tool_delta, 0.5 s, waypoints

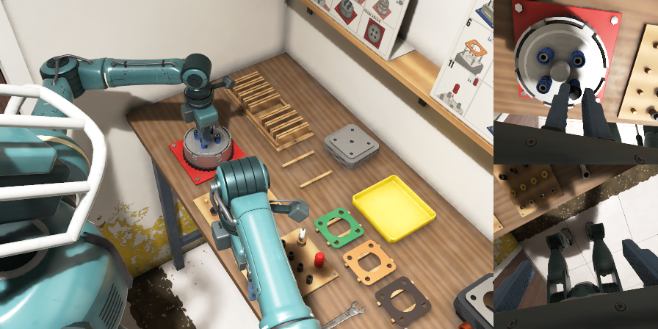R -9 759 454, 0 100 0, 32 0 -95, 110. L -112 952 928, 1 100 0, 42 -1 -91, 17. Base. Camera 1047, 0 75 66, 100 0 0

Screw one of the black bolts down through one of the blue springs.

R500500500 L499500499500500455500 B500500500
